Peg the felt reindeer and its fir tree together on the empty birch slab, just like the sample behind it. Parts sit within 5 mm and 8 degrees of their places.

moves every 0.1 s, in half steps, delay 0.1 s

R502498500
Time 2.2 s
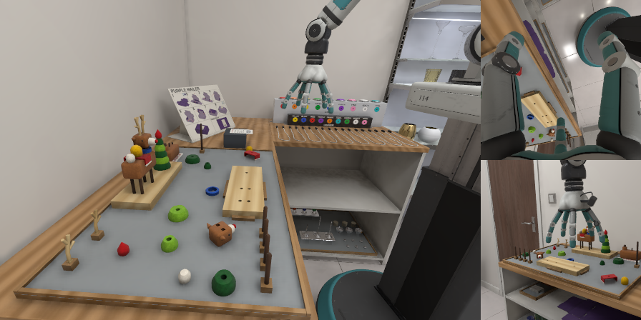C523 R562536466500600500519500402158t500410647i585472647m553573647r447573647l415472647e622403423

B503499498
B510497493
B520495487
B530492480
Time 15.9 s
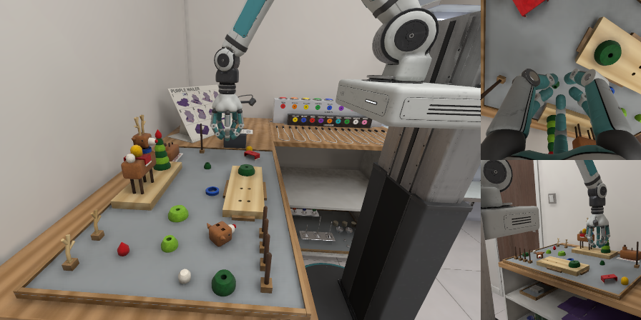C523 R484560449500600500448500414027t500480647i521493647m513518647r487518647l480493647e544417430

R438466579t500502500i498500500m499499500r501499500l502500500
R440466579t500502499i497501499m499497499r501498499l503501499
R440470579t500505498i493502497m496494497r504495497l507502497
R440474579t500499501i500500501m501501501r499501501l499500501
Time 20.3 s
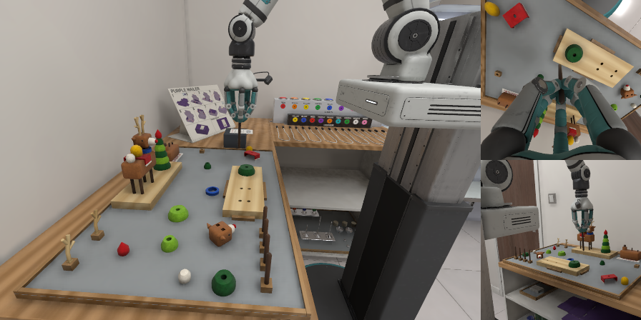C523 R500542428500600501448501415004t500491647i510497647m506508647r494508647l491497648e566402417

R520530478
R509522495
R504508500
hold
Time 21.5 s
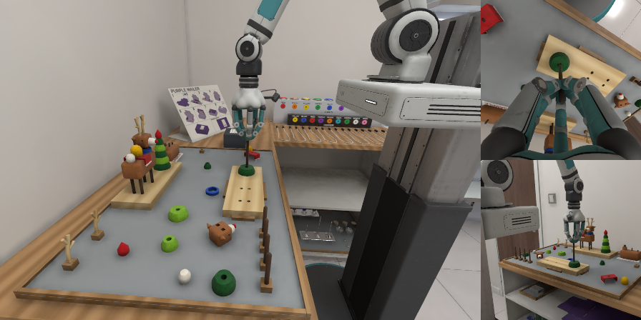C523 R504555424502600497448498415004t500491647i510497647m506508647r494508647l491497648e557406419

R502520500
R502526500
R502528502
R504528502
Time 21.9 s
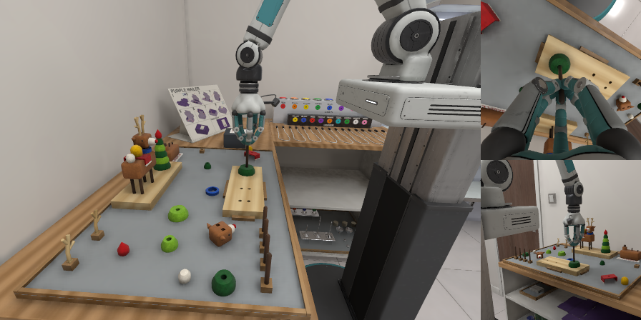C523 R504559424502600497448498415004t500491647i510497647m506508647r494508647l491497648e554408419

R504522502
R504516500
R502508500
hold
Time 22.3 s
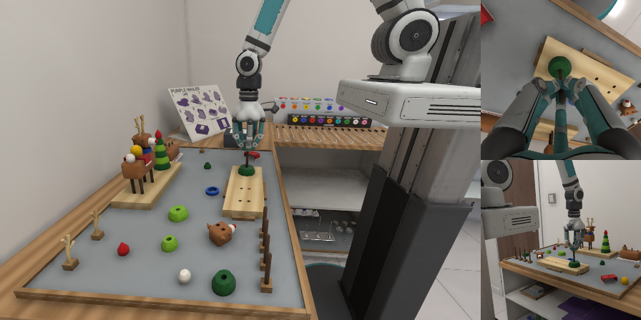C523 R504564424502600497448498415004t500491647i510497647m506508647r494508647l491497648e550411420

hold
Rt500506497i491502495m494491494r505493495l512504493
Rt500502499i497501499m498497498r502497499l504502498
Rt500499500i501500500m500501500r500501500l499500500
hold
Ri501500499m500500499r499501499
Rt500499499m501500499l499500499
Rt500497500i503499500m502502500r498502500l497499500
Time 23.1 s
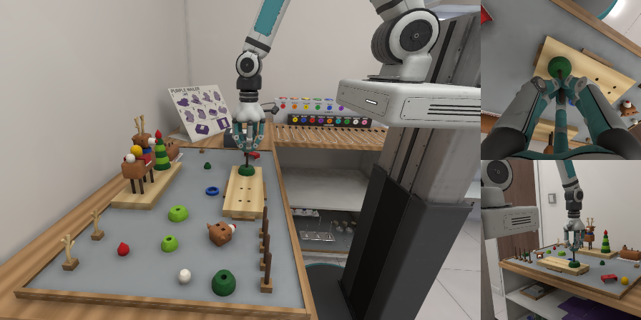C523 R504564424502600497448498415008t500489647i511496647m507510647r493510647l489497648e550411420

Rt500493500i506498500m504505500r496505500l492497499
Rt500493500l494498499
Rt500496500r498503500
Rm501501500
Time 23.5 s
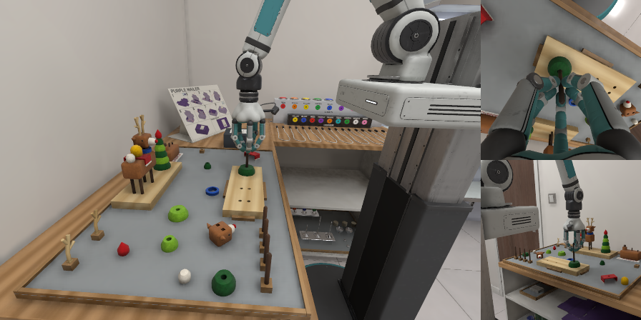C523 R504564424502600497448498415019t500482647i516495647m510514647r490514646l483495647e549411420

hold
R502494502
R502476502
R502456500t500499500i501500500m501501500r499501500l499500500
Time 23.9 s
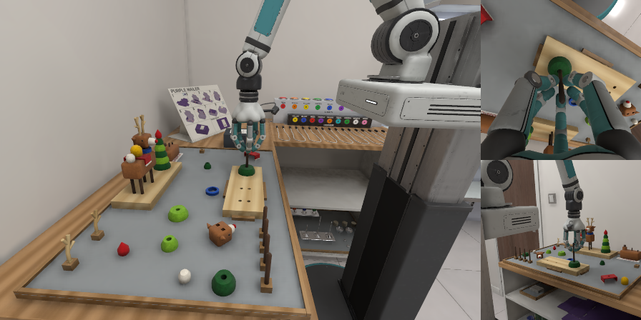C523 R504564424502600497448498415020t500482647i517494647m511515647r489514646l482494647e550411420

R495436493t500495500i505498500m503504500r497504500l496499500
R486430481t500492500i508497500m505507500r495507500l493498500
R464454456t500490500i510497500m506509500r494509500l490497500
R442488430t500489500i511497500m507509500r493510500l489496500
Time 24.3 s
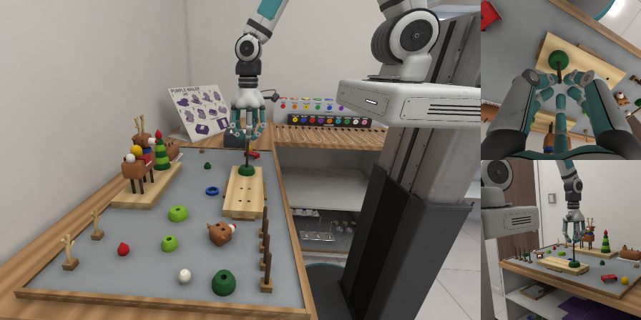C523 R502552422502600497448498415028t500477647i521493647m513518647r487518646l479493647e559405417

R433514419502500500500t500489500i511496500m507510500r493510500l488496500
R433522419502500502500t500489500i511496500m507509500r493509500l489496500
R435526420
R435526422500500502500
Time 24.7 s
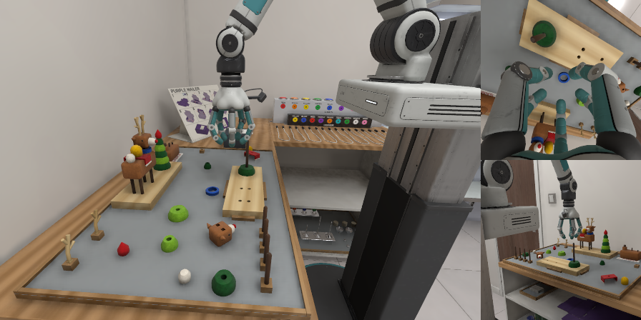C523 R489553406502600498448499415056t500464647i533489647m521529647r479529646l466489647e551410410

R437528422
R437528422500500502500
R437532424
R437534424500500502500
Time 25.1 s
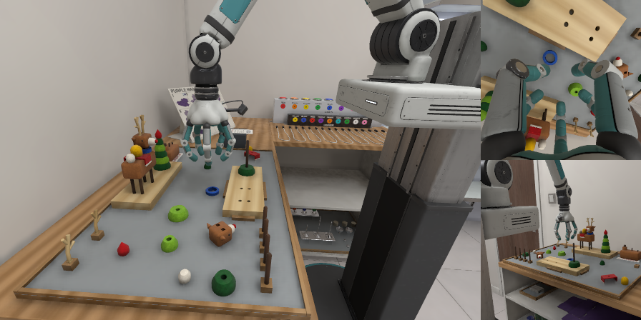C523 R475559388501600499448500415064t500460647i538487647m524532647r477532646l462488647e540420401

R439540426
R446548433502500502500
R462560454
R478568474
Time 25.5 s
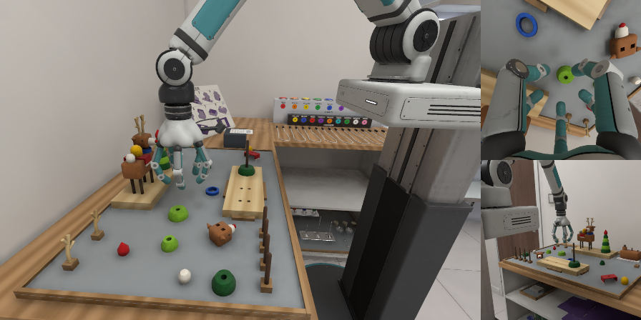C523 R460570370501600501448501415064t500460647i538487647m524532647r477532646l462488647e528437390

R493562491
R500548500
R502524502
R502506502
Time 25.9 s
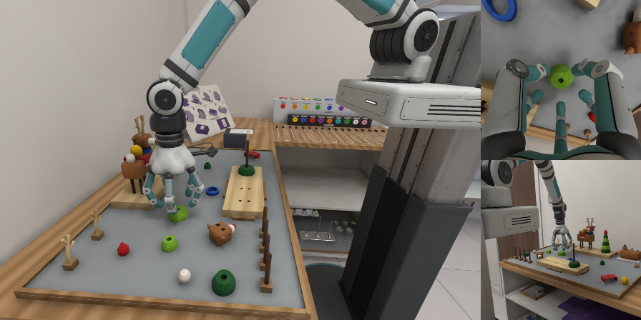C523 R458583368500600501448501415064t500460647i538487647m524532647r477532646l462488647e525445389

hold
hold
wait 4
R502496504
hold
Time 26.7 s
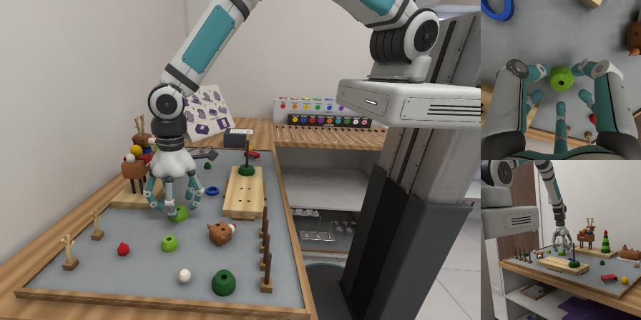C523 R458583368500600500448500415064t500460647i538487647m524532647r477532646l462488647e525445389

R502498502
hold
R504502500
R504510500
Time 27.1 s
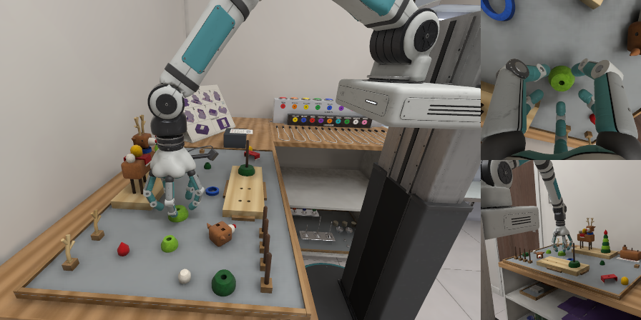C523 R458583368500600500448500415064t500460647i538487647m524532647r477532646l462488647e525445389

R504518500
R502520500
R500520502t500501500m499499500
R502520502t500505499i495502499m496495499r503496499l505502499
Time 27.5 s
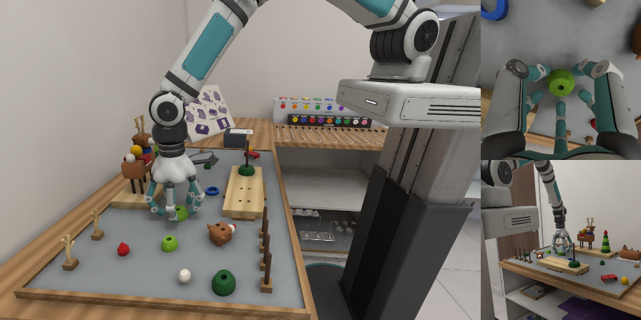C523 R458587368500600500448500415064t500460647i538487647m524532647r477532646l462488647e524448388

R502516502t500502500i499501500m499499500r501499500l501501500
R502508502t500504500i496501500m497497500r502497500l504501500
R502502502t500505500i496501500m497496500r502497500l504501500
Ri496501500r502497500
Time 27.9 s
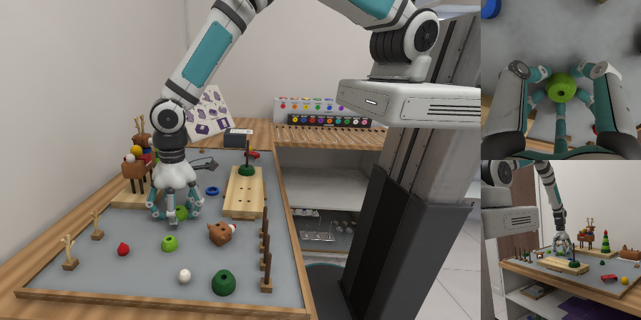C523 R458590368500600500448500415056t500465647i534489646m521529647r479529646l466489646e522451388

Rt500505500i496501500m496496500r502497500l504501500
R504500502t500505500i496501500m497496500r502497501l504501500
Rt500505500i496501500m496496499r502497500l504501500
Rt500499500i496502500m498497499r500501500l504502500
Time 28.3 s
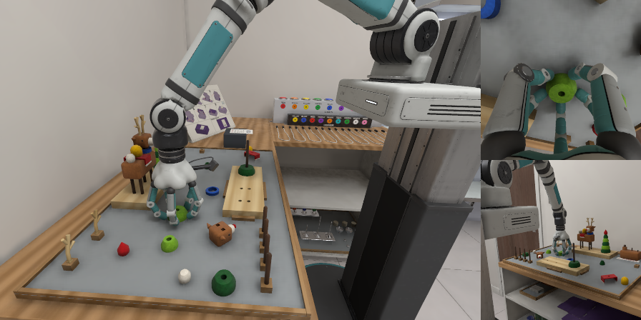C523 R458590368500600500448500415049t500470647i530490646m520527647r480527647l470490647e522451388

R504490504t500502499i499501500r502498499l501501500
R505470507t500506497i494502497m495492497r505493497l507502497
R514448517t500511496i488504494m491488494r509488495l513504494
R533436537t500512495i485505493m489485492r510486493l516505493
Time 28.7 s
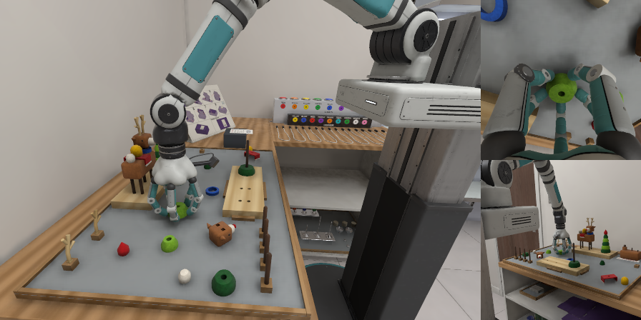C523 R459585369500600500448500415046t500471646i529491646m519526647r481526646l471490646e524445389

R547434555m490486493
R556436568l514505494
R559440572500498500500r510488494
R563444574
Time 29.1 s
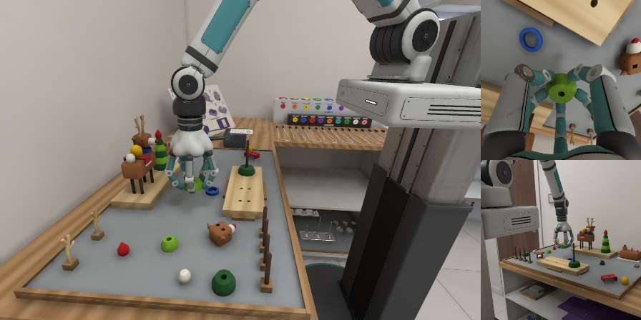C523 R470571383499600500448500414046t500471646i528491646m518526646r481525646l471490646e533429397

R563446574
R563448576
R563448576
R565448577
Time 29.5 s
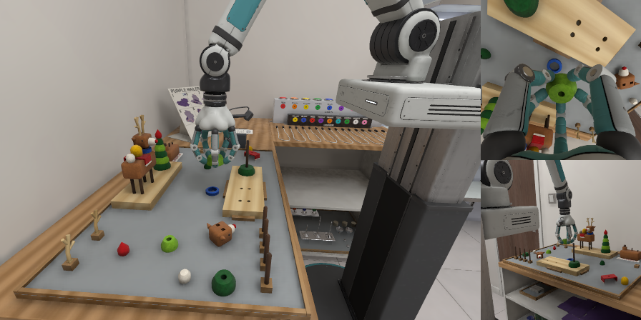C523 R482562397499600500449499414046t500471646i528491646m518526646r481525646l471490646e541418404

R565450578
R565454578
R563460576
R560472570
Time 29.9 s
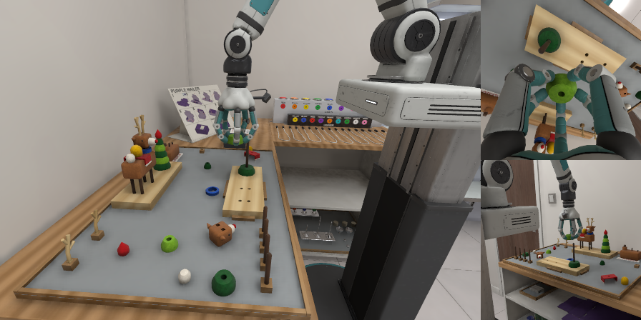C523 R497551415499600500449499414046t500471646i528491646m518526646r481525646l471490646e558406414

R547492557
R529516535
R514524517
R505514507
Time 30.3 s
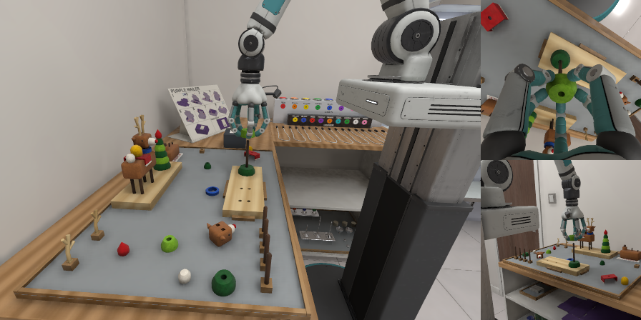C523 R504552423500600500449500414046t500471646i528491646m518526646r481525646l471490646e561404417

Ri487504495l514506494
R502498500
hold
hold
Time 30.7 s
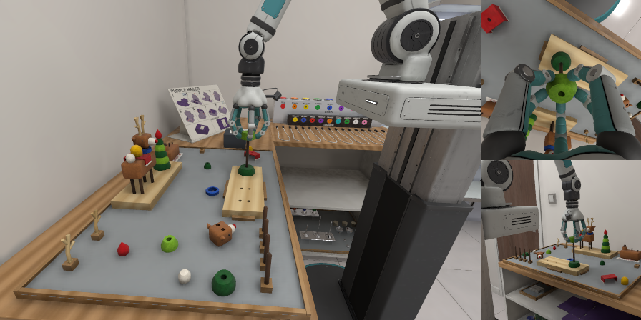C523 R504553424500600500449500414046t500471646i528491646m518526646r481526646l471491646e560405417

R502502502502500498500
R502504502504500498500
R502510502
R504516500
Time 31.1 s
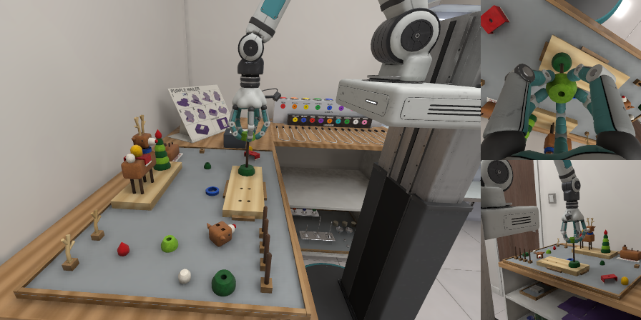C523 R504554424501600502449502414046t500471646i528491646m518525646r481526646l471491646e559405417

R504528502
R504540502
R502548502
R502550502
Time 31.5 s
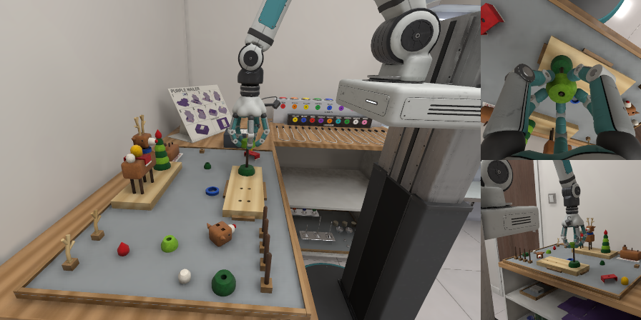C523 R504562424501600502449502414046t500471646i528491646m518525646r481526646l471491646e551410418

R502548502
R504548502m491486494r510488494
R502548500
R502546500
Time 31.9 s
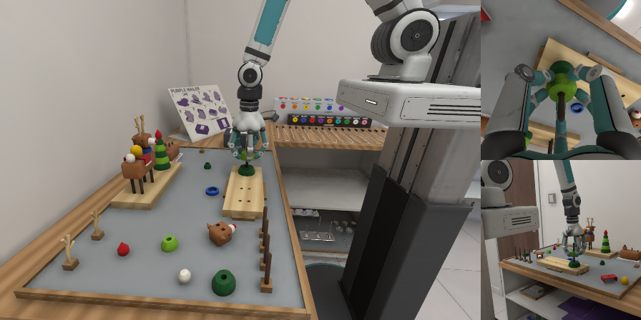C523 R504573424501600502449502414046t500471646i529491646m519525647r482526646l471491646e543417419

R502534500
R502520502
hold
hold
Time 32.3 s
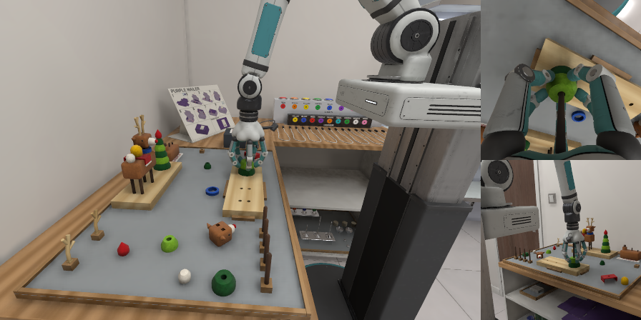C523 R504579424501600502449502414046t500471646i529490646m519525647r482526646l471491646e539420419

hold
Rt500506498i493502498m495493497r505494497l507503497
Rt500501500i499500500m500499500r500499500l501500500
Rt500499500i501500500m500501500r500501500l499500500
Rm500501500r500501500
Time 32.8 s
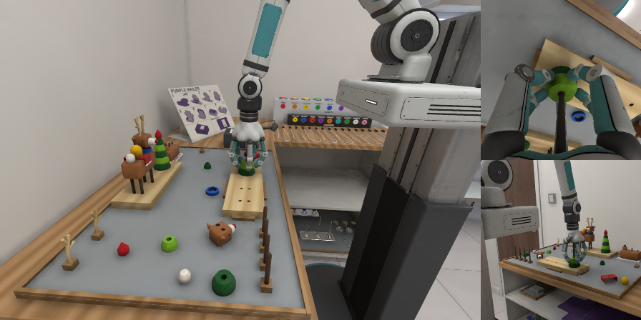C523 R504579424501600502449502414048t500470647i530490647m520526647r481527646l471490647e539420419

Rt500499500m500501500r500501500l499500500
Ri501500500m501501500r499501500
Rt500495500i505498500m503504500r497504500l495498500
Rt500493500i507498500r496505500l494498500
Ri505498500r497503500
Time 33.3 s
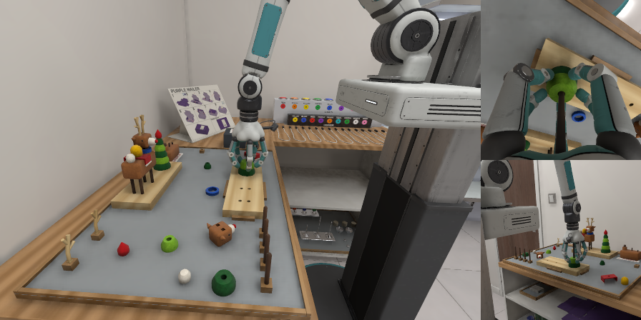C523 R504579424501600502449502414052t500468647i532490647m521528647r480529647l469490647e539420419

Rm501501499
Ri501500500
hold
R502488502
R502466502
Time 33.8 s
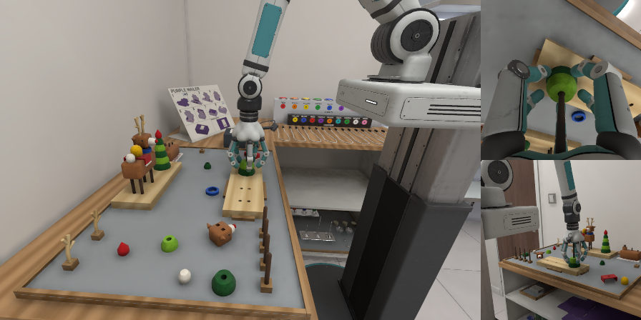C523 R504579424501600502449502414061t500462647i537488647m523531646r477532647l464488647e539420419

R502438500
R502416500
R505406492500502500500t500504500i497501500m498498500r502497500l504501500
R506406474500506500500t500508500i493502500m496495500r504494500l507502500
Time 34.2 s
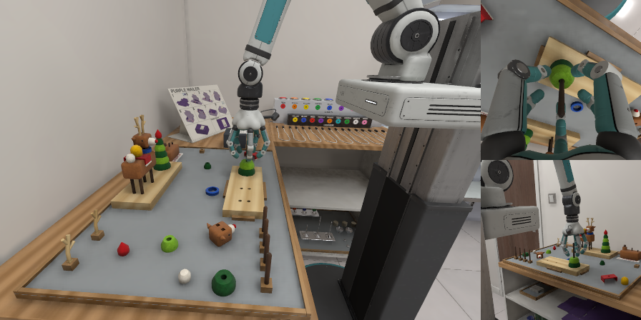C523 R504567424500600502449502414061t500462647i537488647m523531646r477532647l464488647e548412418

R507426446500514500500t500510500i490503500m494492500r506492500l510503500
R510458415498524500500t500511500i489504500m493491500r507491500l511504500
R512484395498530498500t500511500i489504500m493491500r507490500l511504500
R515496389498534500500t500506500i490503500m493491500r507491500
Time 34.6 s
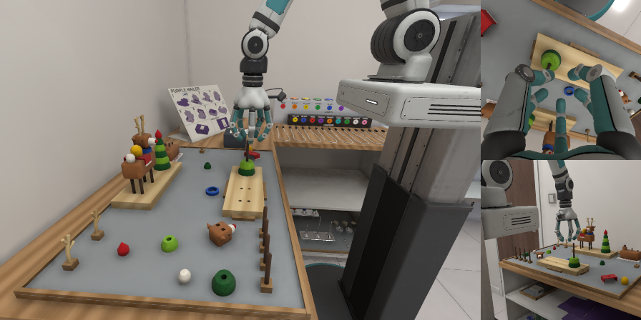C523 R505552413500600502440502420043t500472647i528491647m518524647r482524647l472491647e561404412

R515502389498534500500t500506500i494502500m497496500r503495500l506502500
R517504389498534500500i496501500m497496500r503496500l504501500
R514506391498534500500t500505498i495502497m497496498r503496497l506502497
R514510391496534502500t500501500i498500500m499498500r501499500l502500500
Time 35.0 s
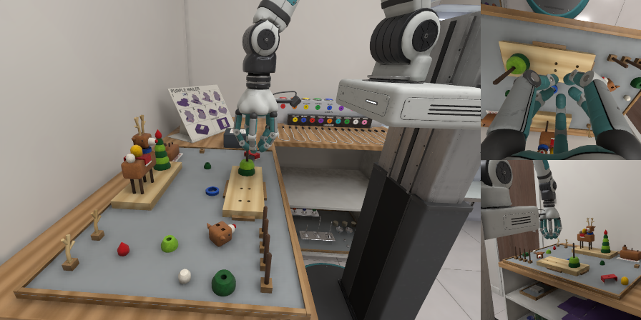C523 R509552385501600502420502440023t500481647i519494647m512516647r488516647l481494647e562404399

R514514391496534502500
R514522391498534502500
R513534403498530500500
R512550421498526500500
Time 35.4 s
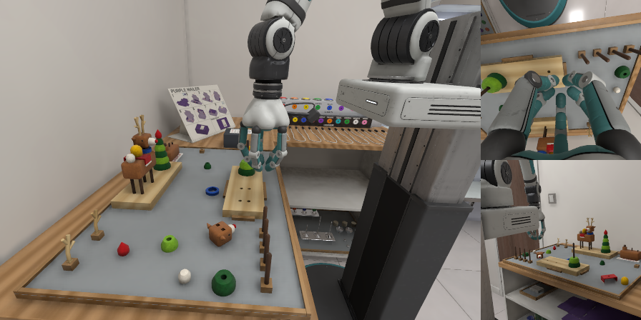C523 R511556362500600501408501461022t500482647i517494647m511515647r489515647l483494647e560409388

R507556448498518500500
R504554476
R503538494498502502500
R502516500
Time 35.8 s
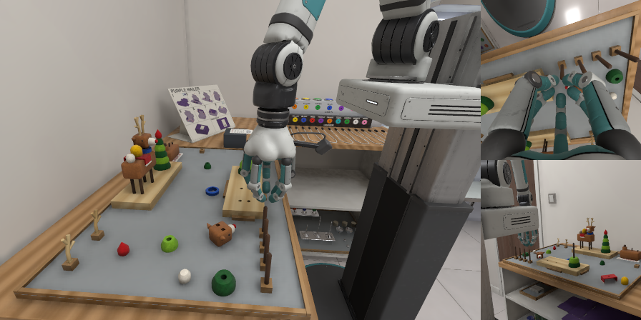C523 R513566352501600501404501471022t500482647i517494647m511515647r489516647l483494647e554415381

hold
R504498502498500500500
hold
hold
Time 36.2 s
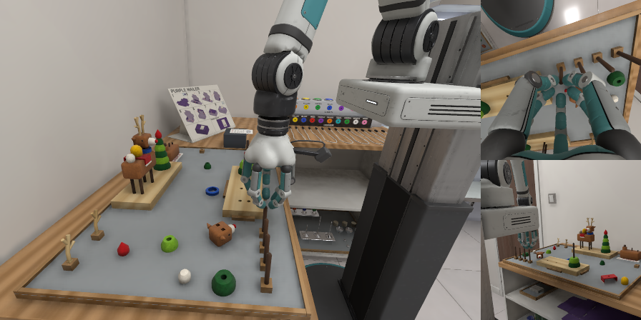C523 R513568352500600500404500472022t500482647i517494647m511515647r489516647l483494647e553416380

hold
R500506502
R500516502
R500528502
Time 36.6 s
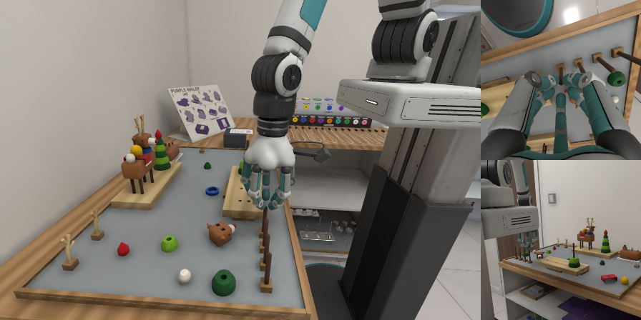C523 R513569352500600500404500472022t500482647i517494647m511515647r489516647l483494647e553416380

R500536502t500502500i498501500m499498500r502498500l502501500
R502538502t500503498i496502498m498497498r503496498l504502498
R504536502t500506497i491503496m495493496r505492496l509503496
R504522500t500503500i497501500m498498500r502497500l503501500
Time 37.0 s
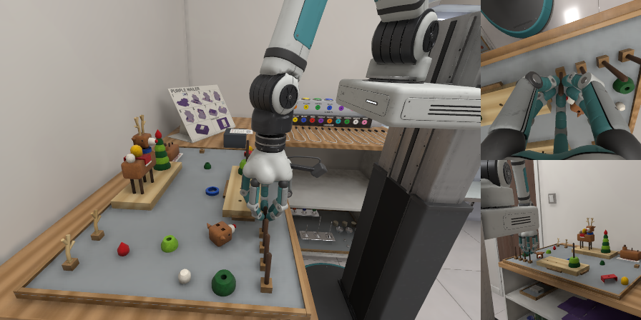C523 R512577352500600500404500472016t500484646i515495646m510513646r491513646l485495646e548421377

R502508502t500502501i497501501m499499501r502498501l503501501
R502500502t500502502m499499502r501499502l502501502
Rt500504500i496501500m498497500r502496500l504501500
Rt500505500i495502500m497496500r503495500l505502500
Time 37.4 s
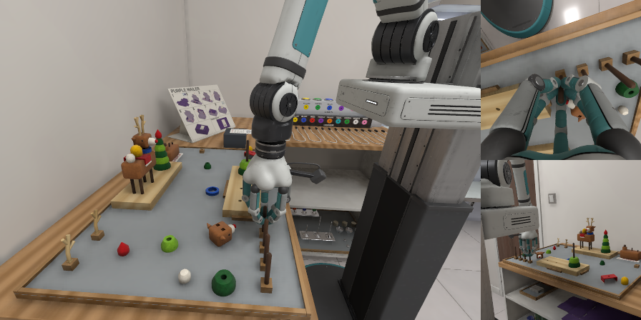C523 R513580352500600500404500472009t500487647i511496647m508511647r493510647l489496647e547424375

Rt500506499i495502500m497496500r504495499l507502501
Rt500503499i500500499m498497500r501499499l501500499
R502496502t500504498i493502496m497496497r504494496l507502495
R502478502t500507496i488504493m494492493r507490493l511504491
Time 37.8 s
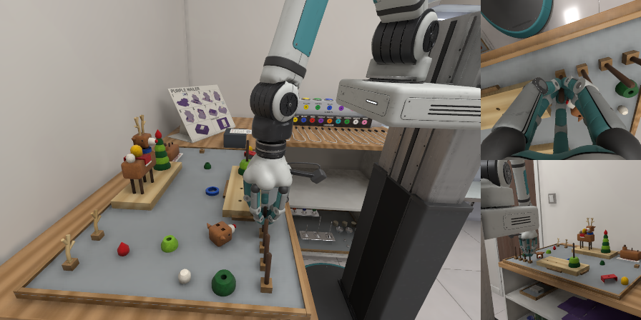C523 R513579352500600500404500472006t500490648i511496648m507509648r494509648l490497649e547423375

R502456502t500509494i485505491m492489491r509487491l515505490
R499432508r509488491l514505491
R498422520i487504491
R487432551
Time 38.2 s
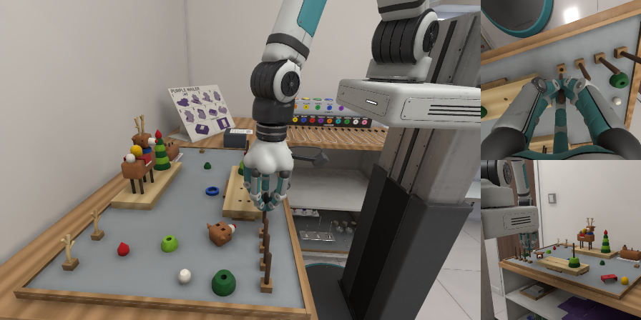C523 R512569353500600500404500472004t500490646i509497647m506509646r494508647l491497647e551418379

R478454582i487504492m493490493
R472470600
R472480604
R472488604
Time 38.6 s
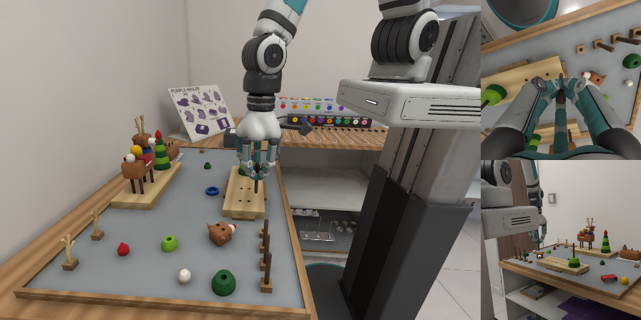C523 R507560370500600499404500472004t500490646i510497647m506508646r494508647l491497647e555410391

R474496604
R475506594
R478516580
R487528553
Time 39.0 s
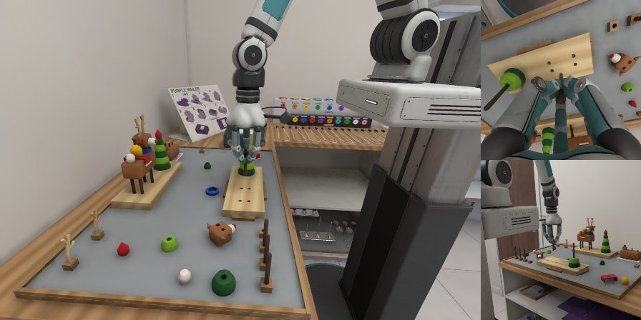C523 R501560391500600499404500472004t500490646i510497647m506508646r494508647l491497647e553410401

R495532528502498502500
R501522510
hold
hold
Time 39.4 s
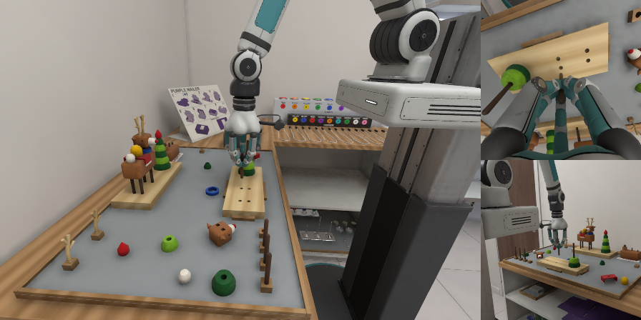C523 R499565396500600500404500471004t500490646i510497647m506508646r494508647l491497647e548413404

hold
R500524502
R500546502
R502538502
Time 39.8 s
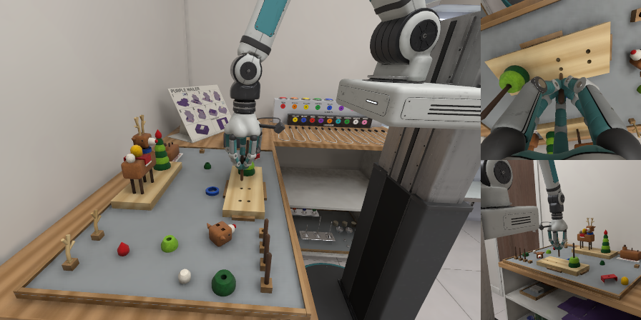C523 R499569396500600500404500471004t500490646i510497647m506508646r494508647l491497647e546414404

R502518502
R504512502
R504514502
R502518502
